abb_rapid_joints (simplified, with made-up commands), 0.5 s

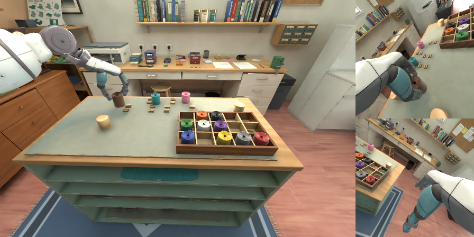R joints 36 81 48 116 88 -103 20, 511 -557 336, 0 0 -100, 100 0 0, 119, tips 21 -14 152, 30 130 154, 6 130 155. L joints 128 64 -81 97 98 -63 -11, 793 325 150, 2 -1 -100, -74 68 -2, 46, tips 21 -22 153, 30 -89 155, 5 -90 154. Torso joints 290. Base. Head 4 38. Camera 261 6 432, 79 6 -61, 7 -100 0
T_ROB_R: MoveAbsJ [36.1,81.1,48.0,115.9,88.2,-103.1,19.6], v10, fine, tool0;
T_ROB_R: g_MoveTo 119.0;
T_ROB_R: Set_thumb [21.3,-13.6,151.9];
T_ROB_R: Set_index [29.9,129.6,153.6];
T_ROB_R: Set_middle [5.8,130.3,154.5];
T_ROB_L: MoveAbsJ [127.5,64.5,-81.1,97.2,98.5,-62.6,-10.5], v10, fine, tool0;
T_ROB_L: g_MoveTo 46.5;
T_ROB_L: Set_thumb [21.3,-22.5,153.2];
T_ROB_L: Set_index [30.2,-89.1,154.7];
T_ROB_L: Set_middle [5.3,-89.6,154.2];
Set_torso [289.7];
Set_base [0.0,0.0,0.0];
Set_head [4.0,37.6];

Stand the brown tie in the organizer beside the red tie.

T_ROB_R: MoveAbsJ [36.2,81.1,48.0,115.8,88.3,-103.1,19.6], v10, fine, tool0;
T_ROB_R: Set_thumb [21.3,-13.5,151.9];
T_ROB_R: Set_index [30.0,129.5,153.6];
T_ROB_L: MoveAbsJ [129.5,55.4,-83.3,106.2,88.7,-60.8,9.8], v400, fine, tool0;
T_ROB_L: g_MoveTo 31.5;
T_ROB_L: Set_thumb [21.5,-32.2,151.5];
T_ROB_L: Set_index [30.0,-83.4,153.3];
T_ROB_L: Set_middle [5.5,-86.2,153.3];
Set_torso [288.6];
Set_base [0.0,0.1,0.0];
Set_head [3.8,37.6];
